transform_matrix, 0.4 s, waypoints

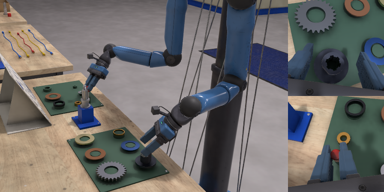R 459 -371 87, 67 23 -71, 34 -94 1, 16. L 477 236 85, 62 -32 -72, -46 -89 0, 78. Base. Camera 1062 1208 782, -46 -79 -40, -87 49 3
right matrix: 0.666 0.337 0.666 0.459 0.243 -0.941 0.234 -0.371 0.705 0.006 -0.709 0.087; gripper: 0.016
left matrix: 0.641 -0.458 0.616 0.477 -0.329 -0.889 -0.318 0.236 0.694 0.001 -0.720 0.085; gripper: 0.078
base: 0.000 0.000 0.000

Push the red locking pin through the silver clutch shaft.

right matrix: 0.520 0.553 0.651 0.455 0.590 -0.784 0.194 -0.345 0.617 0.283 -0.734 0.119; gripper: 0.000
left matrix: 0.641 -0.458 0.616 0.476 -0.329 -0.889 -0.318 0.236 0.694 0.001 -0.720 0.085
